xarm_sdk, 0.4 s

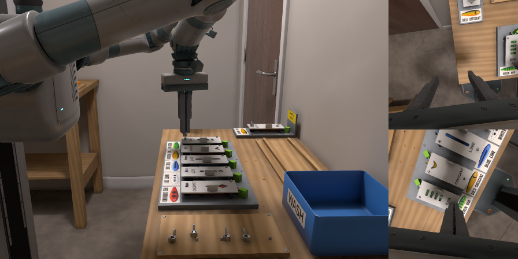R 436 90 58, 0 0 -100, -97 -26 0, 2. L 449 325 135, 0 0 -100, 2 -100 0, 80. Base. Camera 427 -909 350, 4 96 -28, 100 -4 0
right.set_servo_cartesian([435.7, 89.8, 57.6, -179.9, -0.1, -75.1])
right.set_gripper_position(15)
left.set_servo_cartesian([449.3, 324.7, 134.9, -179.9, 0.3, 1.0])
left.set_gripper_position(533)
base.move(0.0, 0.0, 0.0)

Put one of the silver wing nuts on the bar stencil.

right.set_servo_cartesian([435.4, 89.9, 47.0, -179.9, -0.1, -75.0])
right.set_gripper_position(0)
left.set_servo_cartesian([449.3, 324.8, 134.8, -179.9, 0.3, 1.0])
base.move(0.0, 0.1, 0.0)
